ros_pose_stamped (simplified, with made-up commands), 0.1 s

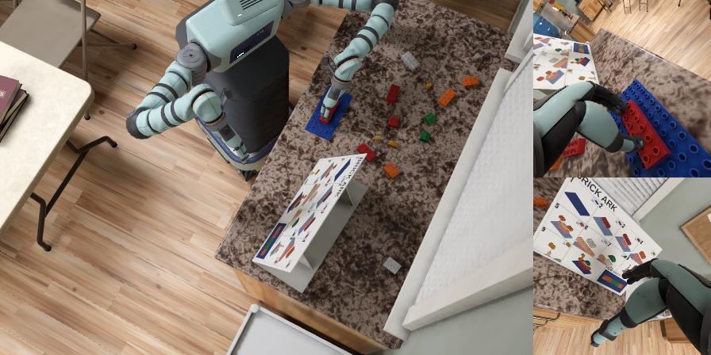R 477 -314 292, 0 0 -100, 100 0 0, 81, tips 13 -10 103, 18 89 104, 3 90 105. L 474 66 47, -1 3 -100, -40 92 3, 46, tips 13 -10 104, 18 -69 105, 3 -69 106. Base. Camera 1076 -580 1870, -28 17 -95, 62 78 -5
right_pose: {position: {x: 0.4767, y: -0.3143, z: 0.2919}, orientation: {x: -0.707, y: -0.707, z: 0.001, w: 0.001}}
right_gripper: {position: 0.0806}
right_thumb: {thumb_x: 0.0126, thumb_y: -0.0103, thumb_z: 0.1033}
right_index: {index_x: 0.0178, index_y: 0.0890, index_z: 0.1043}
right_middle: {middle_x: 0.0034, middle_y: 0.0896, middle_z: 0.1053}
left_pose: {position: {x: 0.4738, y: 0.0664, z: 0.0471}, orientation: {x: 0.203, y: -0.979, z: -0.016, w: 0.002}}
left_gripper: {position: 0.0459}
left_thumb: {thumb_x: 0.0130, thumb_y: -0.0102, thumb_z: 0.1045}
left_index: {index_x: 0.0182, index_y: -0.0688, index_z: 0.1051}
left_middle: {middle_x: 0.0033, middle_y: -0.0686, middle_z: 0.1056}
base: {forward: 0.0000, left: 0.0000, turn_left: 0.000}

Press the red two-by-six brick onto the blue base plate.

right_pose: {position: {x: 0.4763, y: -0.3148, z: 0.2916}, orientation: {x: -0.707, y: -0.707, z: 0.000, w: 0.002}}
left_pose: {position: {x: 0.4729, y: 0.0656, z: 0.0424}, orientation: {x: 0.204, y: -0.979, z: -0.020, w: 0.003}}
left_gripper: {position: 0.0456}
left_thumb: {thumb_x: 0.0126, thumb_y: -0.0105, thumb_z: 0.1044}
left_index: {index_x: 0.0175, index_y: -0.0690, index_z: 0.1053}
left_middle: {middle_x: 0.0035, middle_y: -0.0683, middle_z: 0.1052}
base: {forward: -0.0001, left: 0.0001, turn_left: 0.000}
